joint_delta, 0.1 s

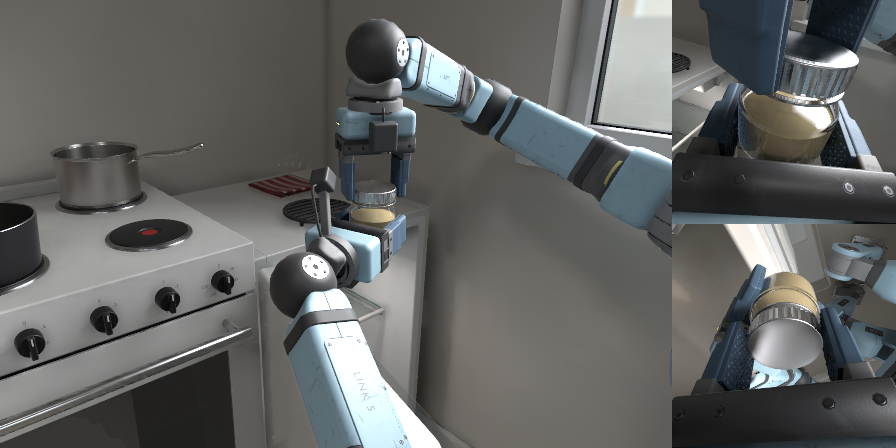R joints 112 56 -86 114 -69 105 134, 484 -295 1086, 0 0 -100, -96 -29 0, 59. L joints 53 -15 -48 77 -68 57 -58, 480 -296 1030, -45 -89 11, -89 45 -1, 64. Torso joints 139. Camera 476 389 1285, 8 -93 -35, -100 -9 1

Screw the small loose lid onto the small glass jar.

R501498499500502499517489 L499504496510487480513491
